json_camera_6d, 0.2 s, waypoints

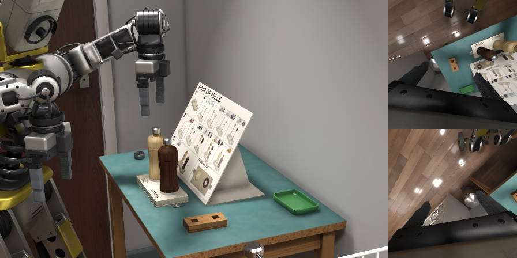R -291 115 1273, 2 95 31, 25 -31 92, 110. L -103 -62 1559, 2 95 31, 25 -31 92, 110. Base. Camera 773, -2 -95 -31
{"right": {"position": [-0.291, 0.115, 1.273], "rotation": [-0.967, -0.059, 0.247, 0.253, -0.306, 0.918], "gripper": 0.110}, "left": {"position": [-0.103, -0.062, 1.559], "rotation": [-0.967, -0.058, 0.248, 0.254, -0.305, 0.918], "gripper": 0.110}, "base": [0.000, 0.000, 0.000]}

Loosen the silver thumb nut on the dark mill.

{"right": {"position": [-0.291, 0.114, 1.273], "rotation": [-0.967, -0.057, 0.248, 0.253, -0.307, 0.917], "gripper": 0.110}, "left": {"position": [-0.104, -0.062, 1.559], "rotation": [-0.967, -0.058, 0.249, 0.254, -0.306, 0.917], "gripper": 0.110}, "base": [0.000, 0.000, 0.125]}
